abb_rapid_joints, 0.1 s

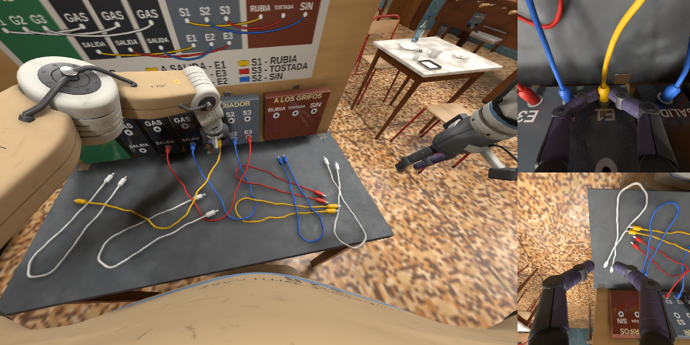R joints 141 61 -122 128 -79 16 54, 343 -367 241, 20 3 -98, -17 99 0, 27, tips 0 -22 146, 0 22 146. L joints 94 0 -118 53 -59 -4 69, 583 152 83, 41 8 -91, -20 98 0, 10, tips 0 14 145, 0 -13 145. Torso joints 527. Base. Head 0 54. Camera 90 -3 567, 59 0 -81, 0 -100 0
T_ROB_R: MoveAbsJ [140.6,61.3,-122.3,127.8,-79.1,15.5,53.6], vmax, fine, tool0;
T_ROB_R: g_MoveTo 27.0;
T_ROB_R: Set_thumb [0.0,-22.1,145.9];
T_ROB_R: Set_index [0.0,21.5,146.5];
T_ROB_L: MoveAbsJ [93.9,0.3,-118.1,53.5,-59.2,-4.2,68.8], vmax, fine, tool0;
T_ROB_L: g_MoveTo 9.6;
T_ROB_L: Set_thumb [0.0,13.7,144.7];
T_ROB_L: Set_index [0.0,-12.5,144.7];
Set_torso [527.5];
Set_base [0.0,0.0,0.0];
Set_head [-0.1,54.1];

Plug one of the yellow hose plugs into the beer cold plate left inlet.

T_ROB_R: MoveAbsJ [140.4,61.0,-122.4,127.3,-78.9,15.5,53.4], vmax, fine, tool0;
T_ROB_R: g_MoveTo 27.2;
T_ROB_R: Set_thumb [0.0,-22.3,146.0];
T_ROB_R: Set_index [0.0,21.8,146.1];
T_ROB_L: MoveAbsJ [93.2,-1.3,-119.0,48.5,-58.1,-2.4,66.5], vmax, fine, tool0;
T_ROB_L: g_MoveTo 0.0;
T_ROB_L: Set_thumb [0.0,-14.2,128.8];
T_ROB_L: Set_index [0.0,24.5,120.7];
Set_base [0.1,0.0,0.0];
Set_head [-0.1,54.0];
